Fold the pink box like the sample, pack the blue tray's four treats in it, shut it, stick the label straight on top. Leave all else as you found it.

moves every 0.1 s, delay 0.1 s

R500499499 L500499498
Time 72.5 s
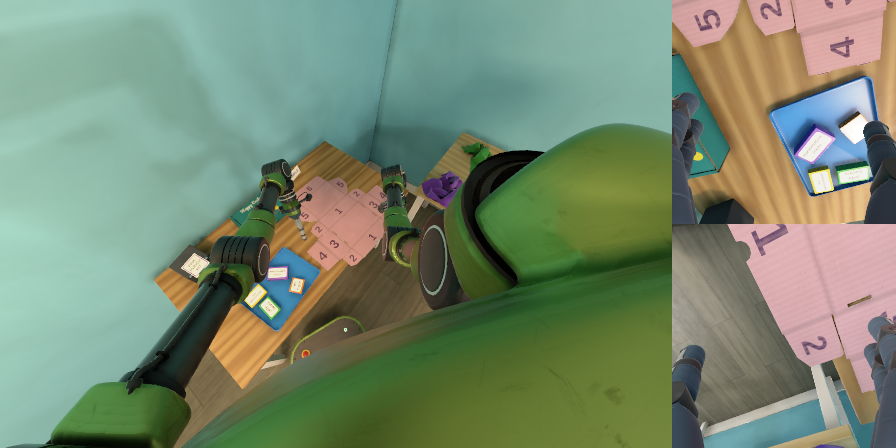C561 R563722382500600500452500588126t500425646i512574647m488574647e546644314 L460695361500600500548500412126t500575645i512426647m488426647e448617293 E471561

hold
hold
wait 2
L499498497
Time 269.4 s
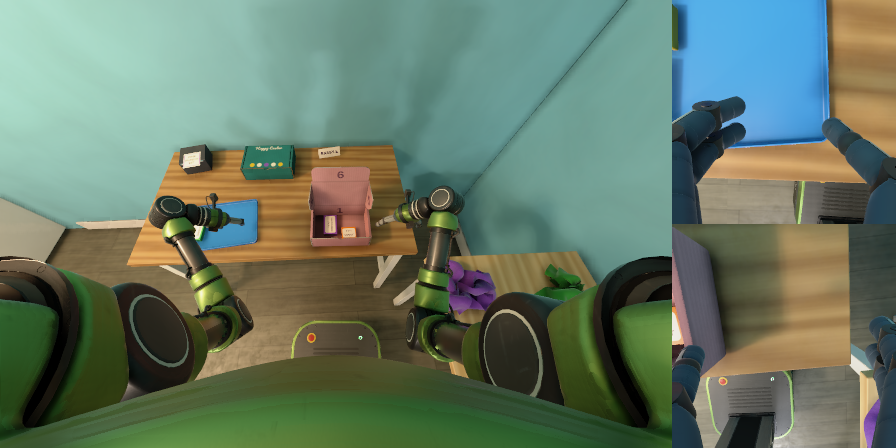C561 R558681353499597524600500503126t500425645i512574647m488574646e558654260 L395684355500593537600499502061t500540645i512461647m488461646e427651268 E500561

L428503506
L428503506503500501500
L428503506
L431503505502499501500
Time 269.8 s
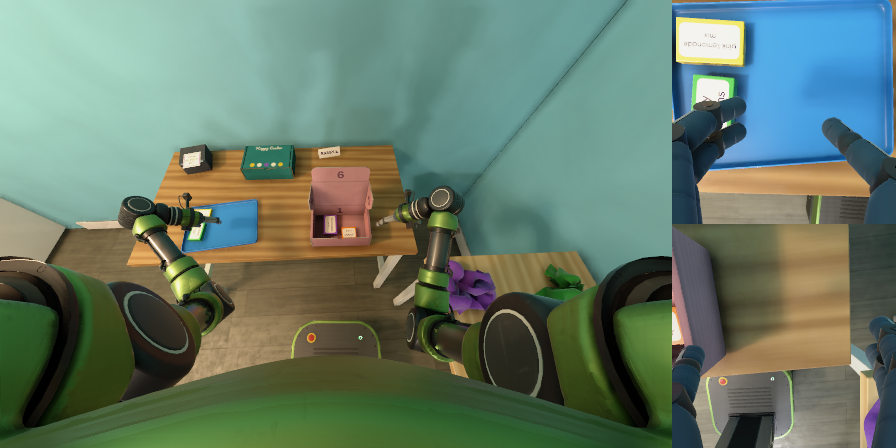C561 R558681353499597524600500503126t500425645i512574647m488574646e558654260 L372685357500592539600499501061t500540645i512462647m488462646e413645276 E500561

L450501503
L472500501
L490499500501500501500
hold
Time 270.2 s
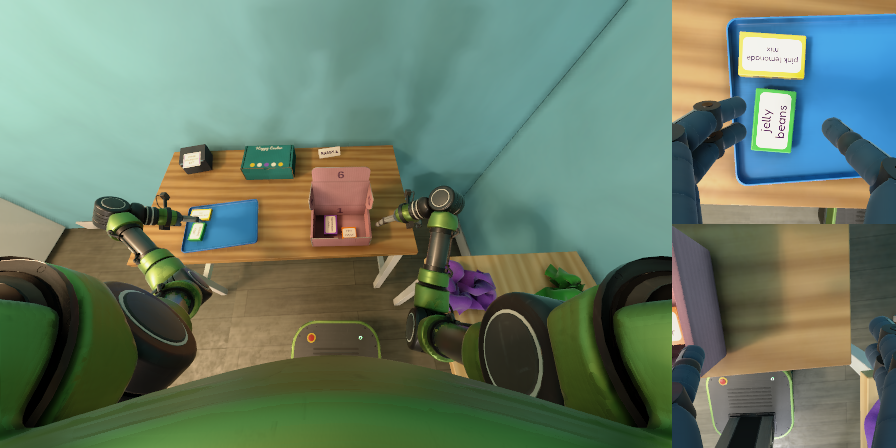C561 R558681353499597524600500503126t500425645i512574647m488574646e558654259 L357686359500591540600499502061t500540645i512462647m488462646e405639280 E500561

hold
hold
hold
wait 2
L502499499
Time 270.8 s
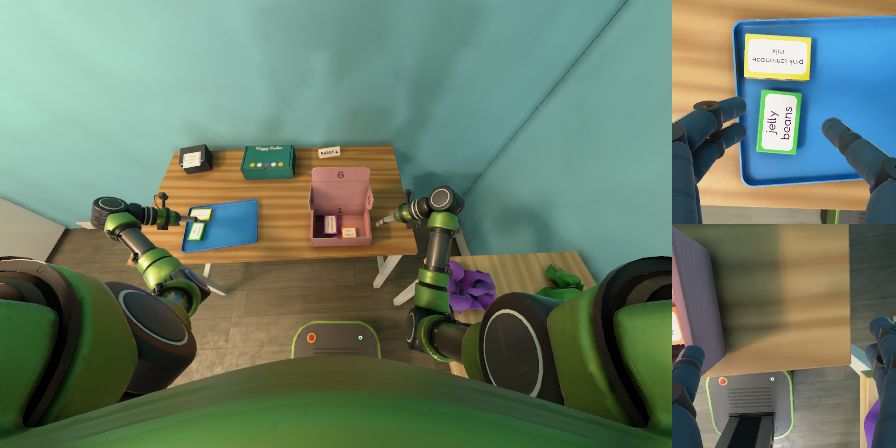C561 R558681353499597524600500503126t500425645i512574647m488574646e558654260 L356686359499591541600500502061t500540645i512462647m488462646e405640280 E500561

hold
hold
hold
L500512501
L499525502
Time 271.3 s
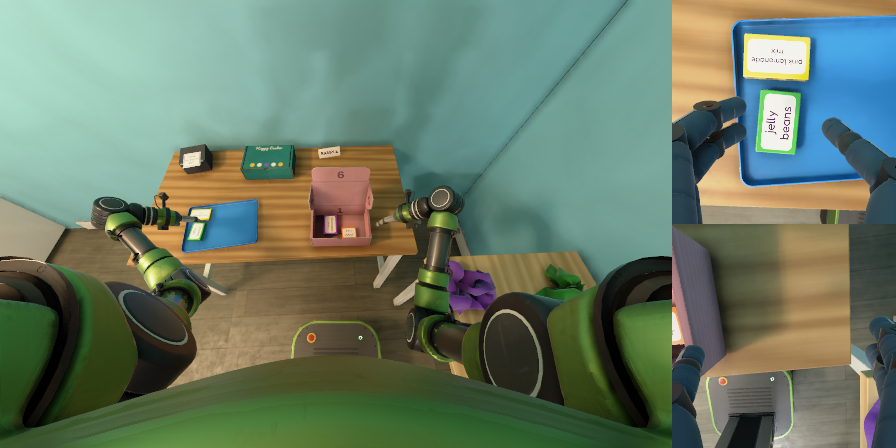C561 R558681353499597524600500503126t500425645i512574647m488574646e558654260 L356687359499591541600500502061t500540645i512462647m488462646e405640280 E500561

L499534502
L499535502500501500500
L500531501
L500526500
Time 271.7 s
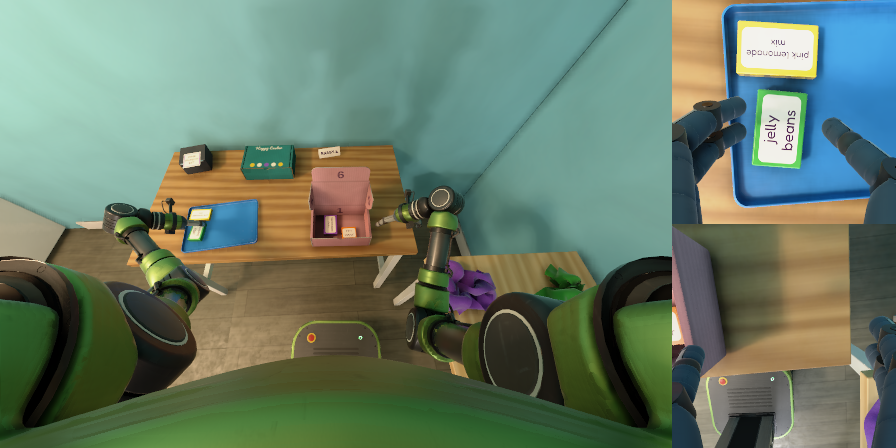C561 R558681353499597524600500503126t500425645i512574647m488574646e558654260 L356698360500591541600500501061t500540645i512462647m488462646e404638281 E500561

L501521499
L501516499
L501510499
hold
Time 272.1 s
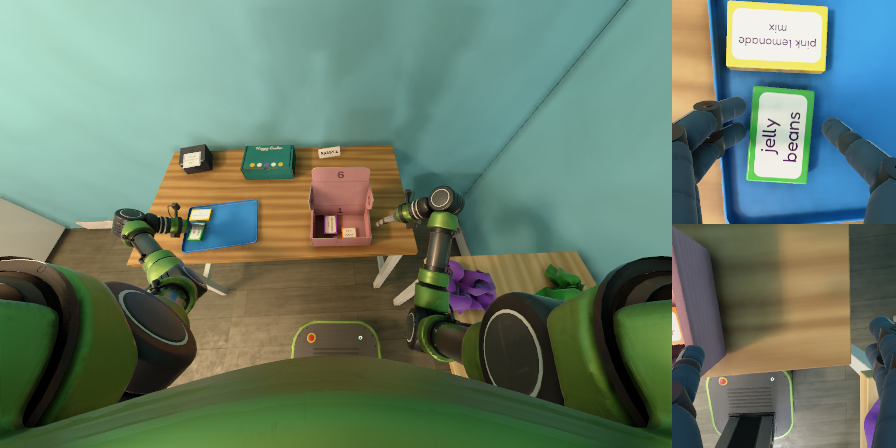C561 R558681353499597524600500503126t500425645i512574647m488574646e558654260 L356704360500591541600500501061t500540645i512462647m488462646e403638282 E500561

hold
Lt500496500i500504500m500504500
L501499499t500495500i500505500m500505500
Li500505500m500505500
